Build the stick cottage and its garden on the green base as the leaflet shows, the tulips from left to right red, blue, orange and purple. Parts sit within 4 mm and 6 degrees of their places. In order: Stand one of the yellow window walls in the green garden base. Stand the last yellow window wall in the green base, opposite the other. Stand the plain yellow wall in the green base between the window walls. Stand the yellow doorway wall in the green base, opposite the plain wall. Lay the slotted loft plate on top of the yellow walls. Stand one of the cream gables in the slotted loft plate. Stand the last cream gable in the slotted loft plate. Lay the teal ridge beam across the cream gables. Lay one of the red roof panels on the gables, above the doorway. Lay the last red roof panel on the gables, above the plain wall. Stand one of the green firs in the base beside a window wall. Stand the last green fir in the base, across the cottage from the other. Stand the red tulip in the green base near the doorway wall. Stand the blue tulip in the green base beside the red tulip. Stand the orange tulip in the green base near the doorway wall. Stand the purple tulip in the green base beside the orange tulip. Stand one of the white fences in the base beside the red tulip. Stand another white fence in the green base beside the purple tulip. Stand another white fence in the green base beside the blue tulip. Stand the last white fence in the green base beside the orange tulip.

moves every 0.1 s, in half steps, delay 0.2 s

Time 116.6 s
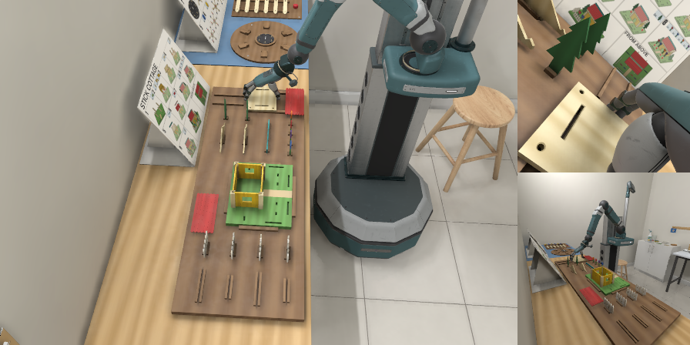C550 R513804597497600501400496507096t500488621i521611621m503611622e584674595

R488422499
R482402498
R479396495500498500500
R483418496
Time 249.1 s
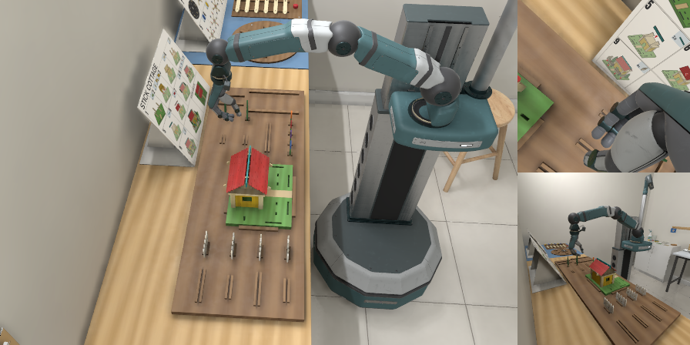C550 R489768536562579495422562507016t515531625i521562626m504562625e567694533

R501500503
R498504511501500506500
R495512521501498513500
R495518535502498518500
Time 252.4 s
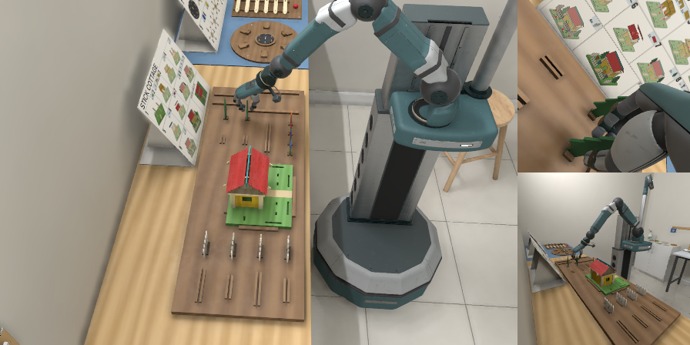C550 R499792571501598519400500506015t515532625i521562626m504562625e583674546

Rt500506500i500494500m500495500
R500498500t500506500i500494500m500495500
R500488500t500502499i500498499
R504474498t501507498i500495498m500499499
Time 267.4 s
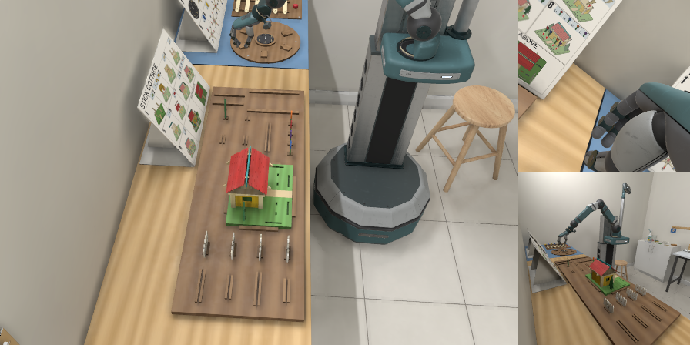C550 R493773641496600501402496521016t515531624i521562625m504562625e592668623

R440512314486486500500
R446512277481486499500
R462512271481486499500
R479512292484488499500
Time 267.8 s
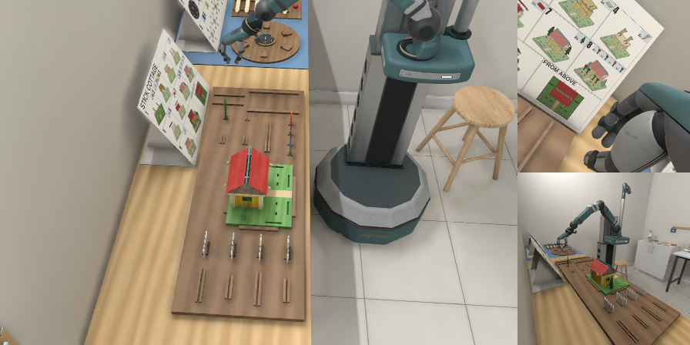C550 R483775612497600493401498514016t515531624i521562625m504562625e587672615

R494508346488490499500
R500504415493496500500
hold
R501500491
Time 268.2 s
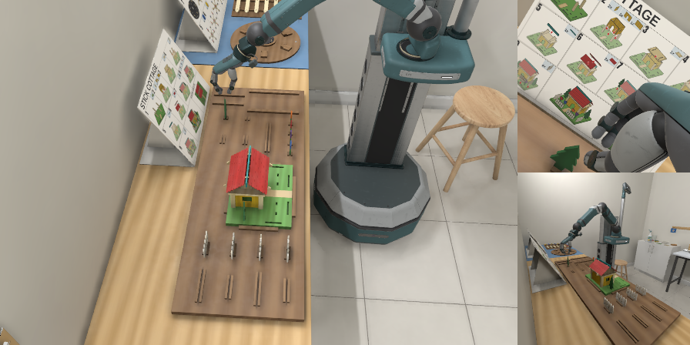C550 R479777575499598483400500506016t515531624i521562625m504562625e582679600

R501500496500500500500
hold
R501512498
R499532497
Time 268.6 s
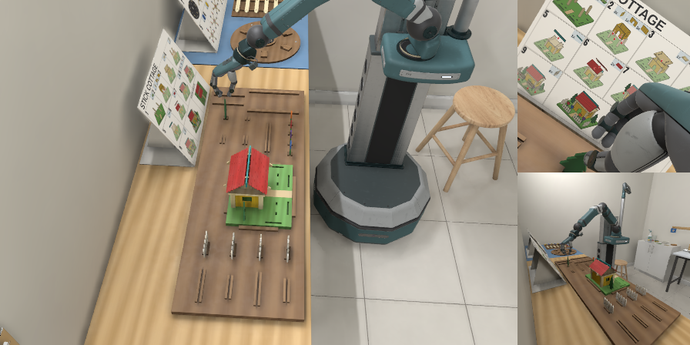C550 R479777573499598482400500506016t515531624i521562625m504562625e582679598

R499546497
R499548497
R500546500
R500544500
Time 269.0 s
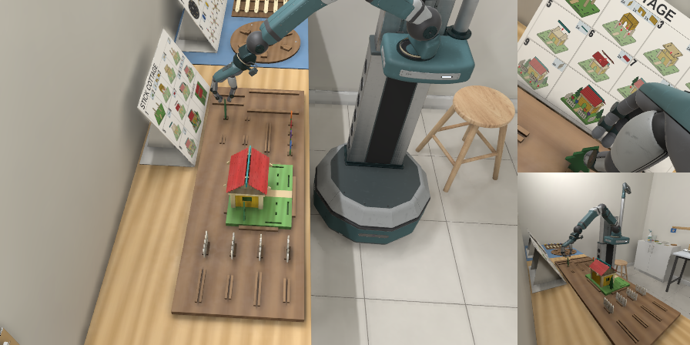C550 R479784573499598482400500506016t515531624i521562625m504562625e580682597

R500536500
R500518500
hold
hold
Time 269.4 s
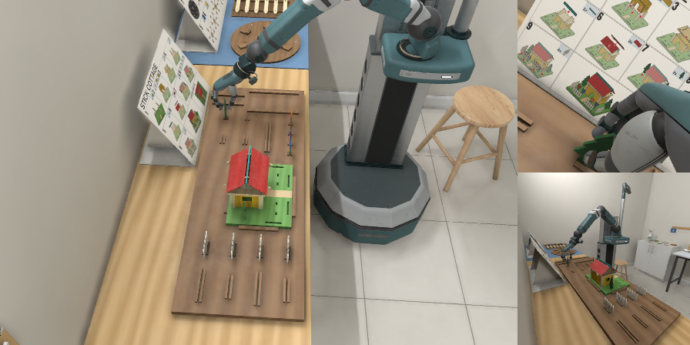C550 R479792573499598482400500506016t515531624i521562625m504562625e577687597

hold
Rt500504500i500495500m500496500
hold
Rt500504500i500495500m500496500
Rt500504500i500495500m500496500
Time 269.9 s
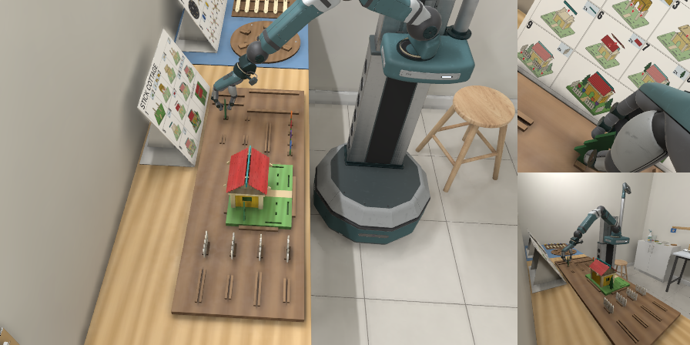C550 R479792573499598482400500506012t515533624i521560626m504560625e577687597

Ri500495500m500496500
Rt500504500i500494500m500495500
Rt500502500m500495500
Ri500497499m501500500
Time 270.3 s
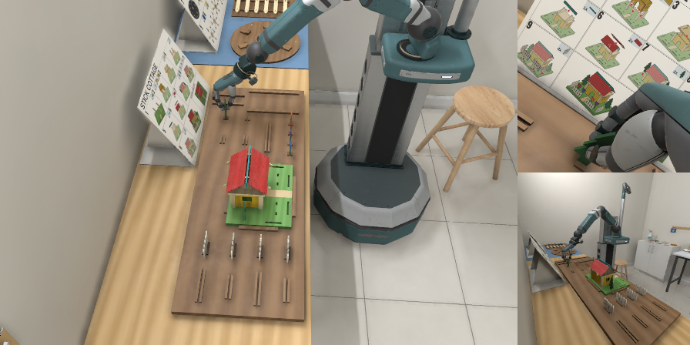C550 R479792573499598482400500506003t515537624i521554626m504555625e577687597

Rt501507498i499495498m501500499
Rt501512495i499493496m500499498
R500494500t501512495m500497498
R500480500t501512496i499492497m500496498
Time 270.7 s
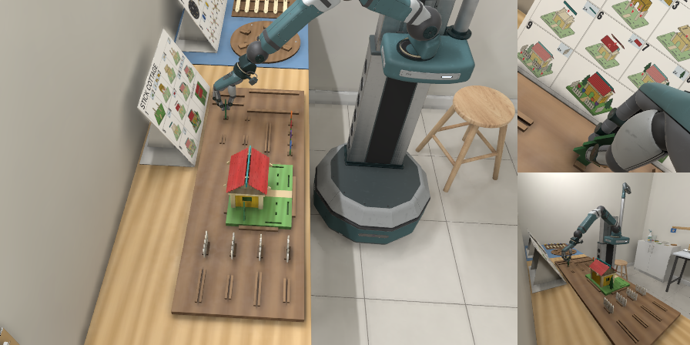C550 R479792573499598482400500506001t515538624i521552626m504554625e577687597

R511470502
R524468507i499491497
R547472513
R570484521500502500500
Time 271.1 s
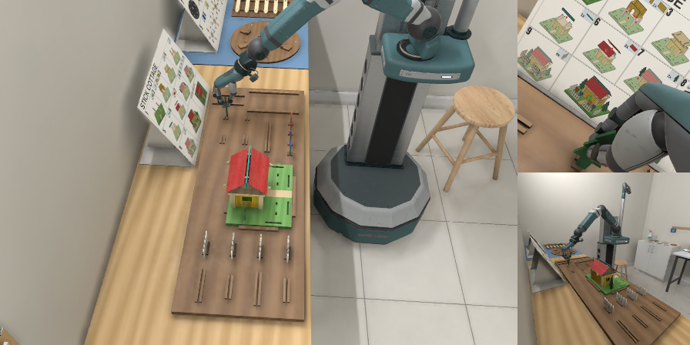C550 R480788573499598482400500506000t515539624i521553626m504554625e578685597

R587492525
R591496526
R591496526499502497500
R591496526499502497500
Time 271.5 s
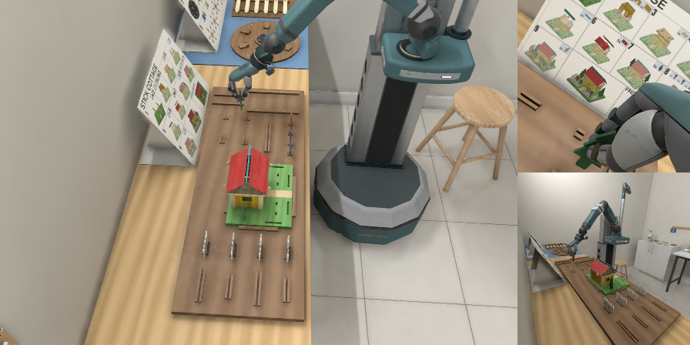C550 R492785577498598481400499507000t515539624i520553626m504554625e586674599

R573498521
R538500509
hold
hold
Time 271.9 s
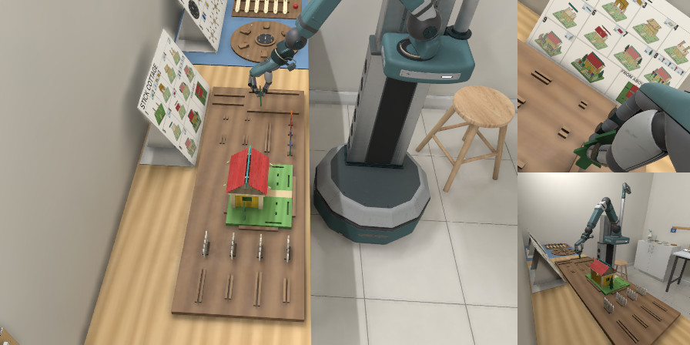C550 R511784582498598482400499509000t515539624i520553626m504554625e595665601

R500500500
R516500518500504500500
R543500546500508500500
R549498553500510500500
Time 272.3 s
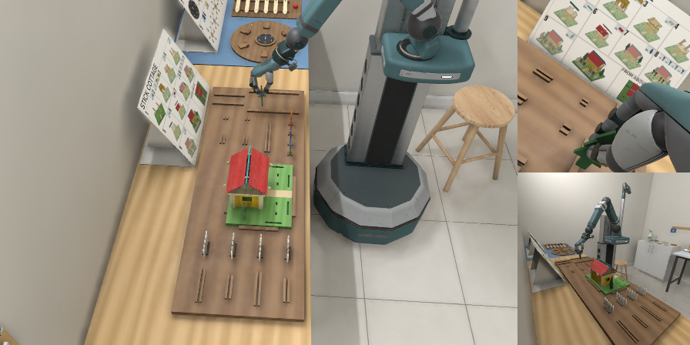C550 R512784582498598482400500509000t515539624i520553626m504554625e596665601

R529498529
R506500509
hold
hold
